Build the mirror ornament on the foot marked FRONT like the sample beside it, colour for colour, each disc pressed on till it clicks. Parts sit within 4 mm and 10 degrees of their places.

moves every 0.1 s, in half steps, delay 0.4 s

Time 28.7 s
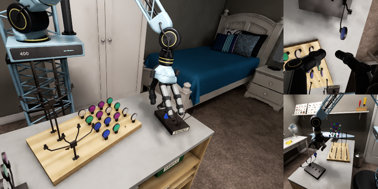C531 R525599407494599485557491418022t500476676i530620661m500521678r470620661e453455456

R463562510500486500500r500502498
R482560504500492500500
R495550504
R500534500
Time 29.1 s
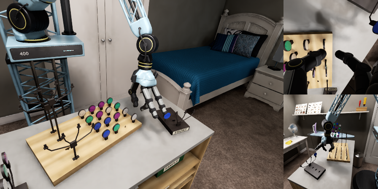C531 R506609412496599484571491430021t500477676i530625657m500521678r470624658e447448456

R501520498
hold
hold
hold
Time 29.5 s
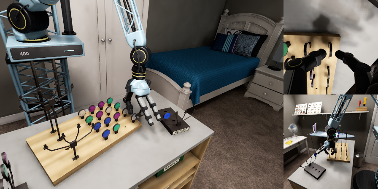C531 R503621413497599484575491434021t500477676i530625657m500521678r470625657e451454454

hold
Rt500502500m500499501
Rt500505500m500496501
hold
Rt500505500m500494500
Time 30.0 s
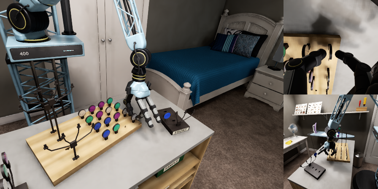C531 R503623413497599484574491434021t500477676i530625657m500521678r470625657e453455454

Rt500505500m500494500
Rt500505500m500494500
Rt500505500m500494500
Rt500505500m500494499
Rt500504498i500499501m500492496r500499501
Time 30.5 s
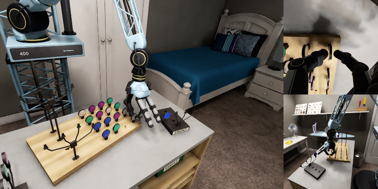C531 R503623413497599484574491434011t500482676i530625657m500516679r470625657e453455454

Rt500514493i500494505m500476488r500495505
Rt500524487i500493506m500463477r500493506
Rt500527485i500492506m500459474r500493506
Ri500492506r500492506
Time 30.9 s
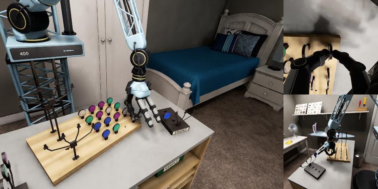C531 R503623413497599484574491434002t500486676i530625657m500512679r470625657e453455454

R497490500i500492506r500492506
R500478500i500492505r500492506
R506456499500502500500i500492505r500492505
R513438500500506500500i500492505r500494504
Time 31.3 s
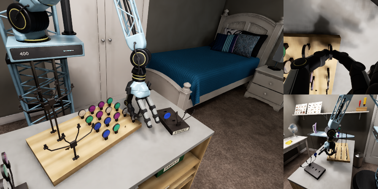C531 R503623413497599484574491434000t500488675i530615664m500510678r470616664e453455454

R534426498500512500500i500492505r500496502
R554424495502516501500i500492504r500495502
R575432494502518501500i500493503r500496502
R583442492499518502500i500495502r500495503
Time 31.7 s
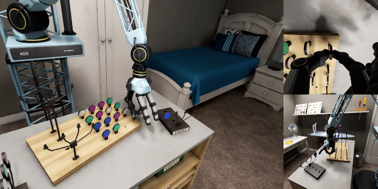C531 R504616413497599484574491433000t500488675i530607670m500510678r470607670e451452454

R590452493499520502500i500496502r500494503
R595458494500520500500
R597464490500520500500
R597470490498520499500r500498501
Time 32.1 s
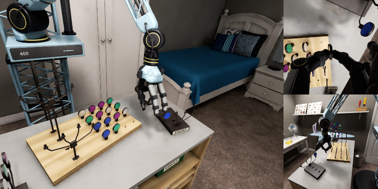C531 R518599411495599485564492424000t500488675i530597675m500510678r470602673e449449458

R590480493498518499500
R582490494498514499500
R562508494498510499500
R542524497498506499500
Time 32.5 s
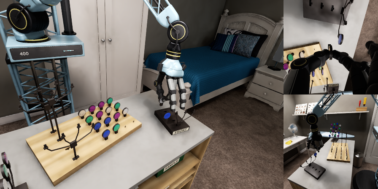C531 R536592410492599486553492416000t500488675i530594676m500510678r470596676e454456458

R521528498501504498500
R507520498
R498510499
R499502502498500499500
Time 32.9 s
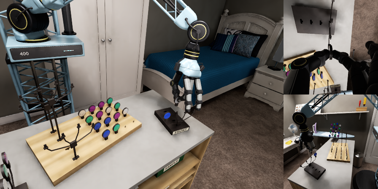C531 R553592409490599486544492411000t500488675i530594676m500510678r470595676e465471457

hold
hold
hold
R498498499
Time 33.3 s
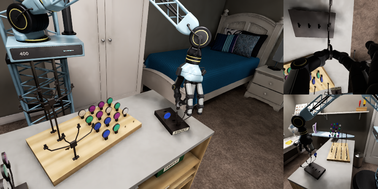C531 R554595409491599487544492410000t500488675i530594676m500510678r470595676e466473457

R498498499
hold
R498498499
R498498499
hold
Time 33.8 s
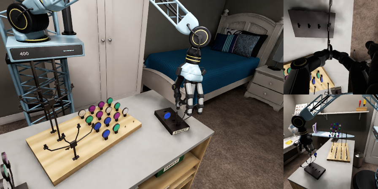C531 R554595409491599486543491410000t500488675i530594676m500510678r470595676e466473457

hold
R497508500497500498500
R496516502495500496500
R498516503
R500512500498500499500
R500512497
R498512499
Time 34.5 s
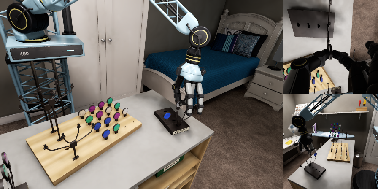C531 R553596409492599485543490410000t500488675i530594677m500510678r470595676e466472458

hold
hold
hold
R500504500
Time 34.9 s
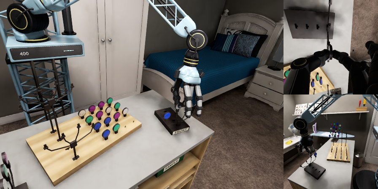C531 R554599409493598484543488411000t500488675i530594677m500510678r470595676e466473458

R500508500
R500512500
R500514500
R500514500
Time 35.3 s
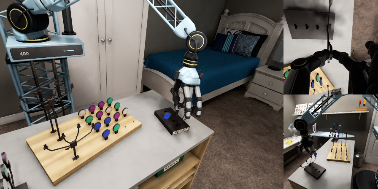C531 R553600409493598484543488411000t500488675i530594677m500510678r470595676e466473458

R499516502
hold
hold
R500506500
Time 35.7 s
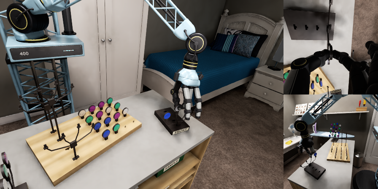C531 R554602409493598484543488411000t500488675i530594677m500510678r470595676e467474458

R500498500
R500494500
R500490500
hold
hold
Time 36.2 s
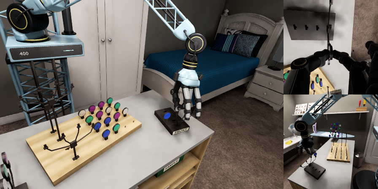C531 R554602409493598484543488411000t500488674i530594677m500510677r470595676e467474458

hold
R498502499t500520490m500468482r500499500
R497504500t500507497m500488495r500499500
Rt500499500m500500501r500501500
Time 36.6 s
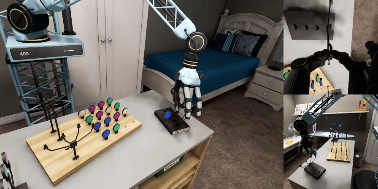C531 R554600409493598484543488411000t500488675i530594677m500510678r470595676e467474458

R500498500m500501500r500501500
R500486500t500500499
R500474500t500500499m500500499
R497454500t500498500m500502499
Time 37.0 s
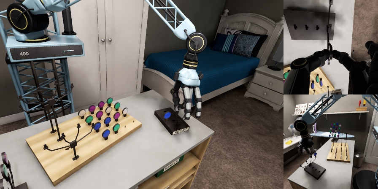C531 R554601409493598484543488411000t500487675i530594677m500511678r470594677e467474458

R490442503500498500500t500493500i500510495m500507499r500509495
R470450510500496500500t500490501i500517491m500509500r500516491
R446468519502494501500t500493501i500517490r500520487
R421492526502490501500i500516489r500516489
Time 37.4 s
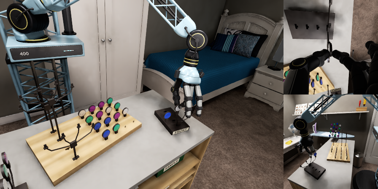C531 R554598409493598484543488411004t500485675i530594677m500513678r470596676e466473459

R404508531502488501500i500514489r500513490
R399520534502486501500i500511492r500509493
R399524534500486503500i500507495
R399528534500484503500
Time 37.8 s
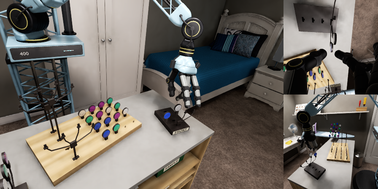C531 R546589412494598484546489412020t500477676i530611668m500521678r470613666e460462461

R399528534502484501500r500501499
R399526534503484502500
R400528533502484504500
R400530533500484503500
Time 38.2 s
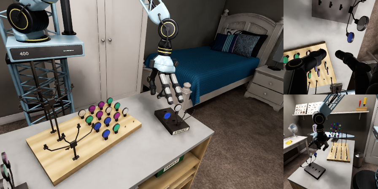C531 R524593419495598483556489418021t500477676i530624657m500522678r470624658e450449464

R400530533502486501500
R403536532502486501500
R410546530500488503500
R432556524500490503500
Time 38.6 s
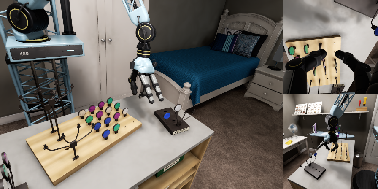C531 R503600426496599483566490425021t500477676i530624657m500522678r470625657e442441466

R455562516502492501500
R476562505
R492554501
R499536502
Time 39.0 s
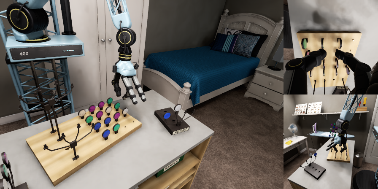C531 R483608433497599483573490432021t500477676i530624657m500522678r470625657e438437469

R500522500
R498508499500500500500
hold
R500500500
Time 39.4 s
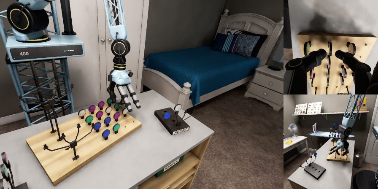C531 R479621434497599484575491434021t500477676i530624657m500522678r470625657e445444468

hold
hold
hold
R500500500
R502500501
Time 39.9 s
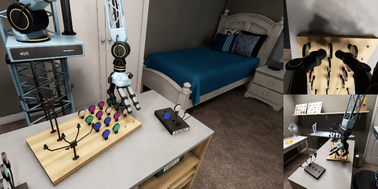C531 R479623434497599484575491434021t500477676i530624657m500522678r470625657e447446468

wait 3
Rt500503500m500497500
Rt500505500m500495500
Rm500495500
Rt500505500m500495500
